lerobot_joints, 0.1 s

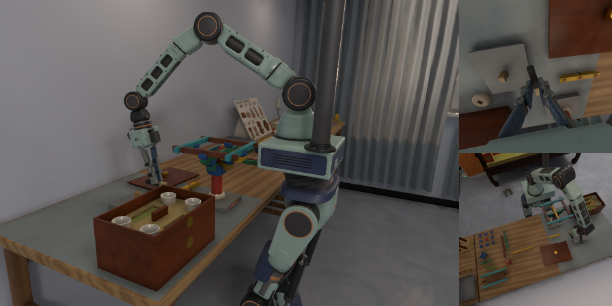R joints -16 52 6 88 -1 55 17, 479 190 887, -25 -2 -97, 8 -100 0, 15. Torso joints 428. Base. Camera -245 1054 1273, 43 -87 -25, -89 -45 3
{"j1.pos": -16.2, "j2.pos": 51.5, "j3.pos": 6.5, "j4.pos": 88.2, "j5.pos": -1.3, "j6.pos": 54.7, "j7.pos": 17.2, "grip.pos": 11, "t1.pos": 428.4, "forward.pos": 0.0, "left.pos": 0.0, "turn_left.pos": 0.0}

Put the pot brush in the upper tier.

{"j1.pos": -20.4, "j2.pos": 48.7, "j3.pos": 8.2, "j4.pos": 87.4, "j5.pos": -3.4, "j6.pos": 59.0, "j7.pos": 16.0, "grip.pos": 0, "t1.pos": 428.3, "forward.pos": -0.1, "left.pos": 0.2, "turn_left.pos": 0.0}
